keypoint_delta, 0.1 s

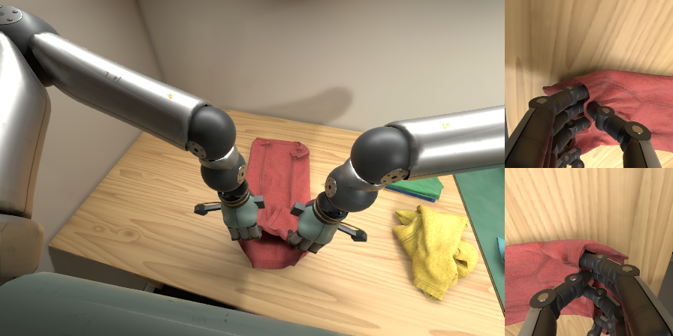R 115 522 192, -17 98 2, -31 -4 -95, 0, tips 0 -5 145, 23 -3 144, 0 11 149, -23 -5 144. L -9 522 218, 17 98 -3, 1 3 100, 0, tips 0 6 143, 23 -5 145, 0 -11 147, -23 -4 145. Base. Head 10 52. Camera 599, 0 79 61, 100 0 0

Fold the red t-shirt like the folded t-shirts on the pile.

R503488506505501502501501503t500510495i500500500m500488496r500500500 L497488505496500503499500503t500495498i500500500m500507498r500500500 B500500500
